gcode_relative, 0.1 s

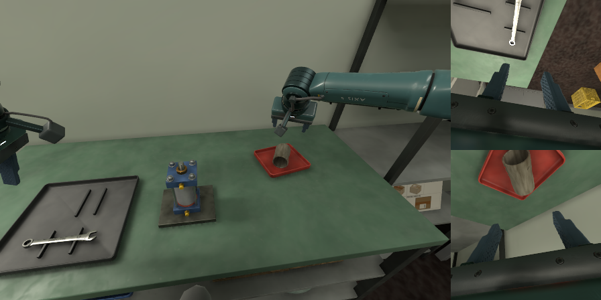R 627 -287 184, 52 -27 -81, 47 88 1, 80. L 387 350 241, -5 35 -93, -100 -1 5, 50. Base. Camera 115 -11 500, 79 -10 -61, -13 -99 0

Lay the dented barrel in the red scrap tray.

T1 G91 G1 X-3.2 Y1.3 Z9.5
